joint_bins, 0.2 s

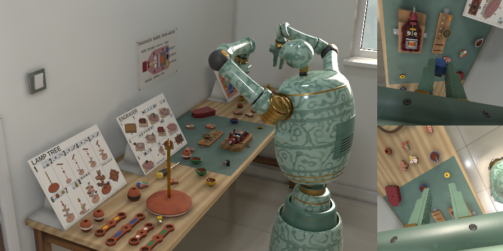R joints 133 61 -87 110 161 -149 22, 456 -335 379, 20 -17 -97, -98 1 -20, 29. L joints 141 21 -97 105 140 -103 40, 469 46 365, 34 1 -94, 91 26 33, 17. Torso joints 247. Base. Camera -974 1906 1079, 63 -68 -38, -73 -69 1

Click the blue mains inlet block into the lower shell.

128 129 128 128 128 128 127 66 128 127 128 127 128 128 128 24 128 128 128 128
